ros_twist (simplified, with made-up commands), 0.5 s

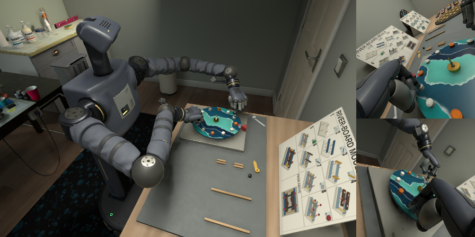R 416 121 77, 19 30 -94, 66 67 34, 0, tips 21 44 80, 16 55 127, 6 44 74, -10 40 66, -22 39 60. L 591 234 78, 12 -31 -94, -47 82 -33, 0, tips 21 -44 80, 17 -51 126, 6 -44 74, -10 -40 66, -22 -39 60. Base. Camera 609 -623 742, -28 72 -64, 95 32 -5

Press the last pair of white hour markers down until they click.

right_twist: {linear: {x: 0.009, y: 0.009, z: -0.001}, angular: {x: 0.00, y: 0.00, z: 0.00}}
right_gripper: {position: 0.000}
right_thumb: {thumb_x: 0.000, thumb_y: 0.000, thumb_z: 0.000}
right_index: {index_x: 0.001, index_y: -0.009, index_z: -0.005}
right_middle: {middle_x: 0.000, middle_y: 0.000, middle_z: 0.000}
right_ring: {ring_x: 0.000, ring_y: 0.000, ring_z: 0.000}
right_little: {little_x: 0.000, little_y: 0.000, little_z: 0.000}
left_twist: {linear: {x: 0.008, y: -0.014, z: 0.000}, angular: {x: 0.00, y: 0.00, z: 0.00}}
left_gripper: {position: 0.000}
left_thumb: {thumb_x: 0.000, thumb_y: 0.000, thumb_z: 0.000}
left_index: {index_x: 0.000, index_y: 0.003, index_z: 0.000}
left_middle: {middle_x: 0.000, middle_y: 0.000, middle_z: 0.000}
left_ring: {ring_x: 0.000, ring_y: 0.000, ring_z: 0.000}
left_little: {little_x: 0.000, little_y: 0.000, little_z: 0.000}
cmd_vel: {linear: {x: 0.000, y: 0.000}, angular: {z: 0.002}}
